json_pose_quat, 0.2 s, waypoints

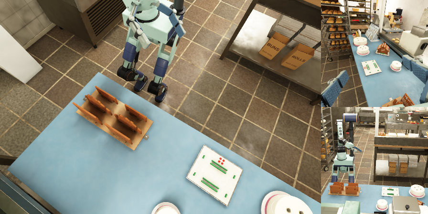R 376 283 449, 44 83 -35, 88 -34 32, 138. Base. Camera 715 424 819, -36 -14 -92, -47 88 5
{"arm": {"position": [0.376, 0.283, 0.449], "rotation": [0.204, -0.620, -0.539, -0.533], "gripper": 0.138}, "base": [0.000, 0.000, 0.000]}

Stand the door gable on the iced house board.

{"arm": {"position": [0.384, 0.262, 0.422], "rotation": [0.146, -0.595, -0.602, -0.512]}}
